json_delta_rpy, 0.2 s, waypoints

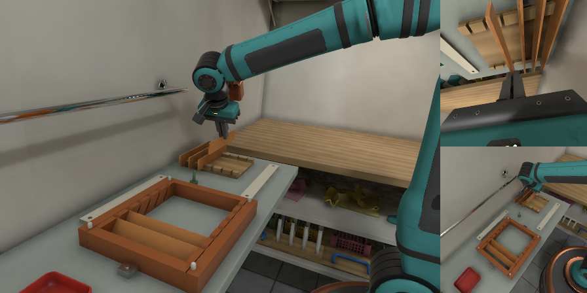R 604 -16 106, 13 -50 -86, 97 23 1, 3. Camera 96 704 345, 56 -77 -30, -80 -60 6

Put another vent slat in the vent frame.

{"arm": {"position": {"x": -11.5, "y": 31.7, "z": 16.1}, "rotation": {"roll": 4.3, "pitch": -2.9, "yaw": 10.3}, "grip": 0.00}}
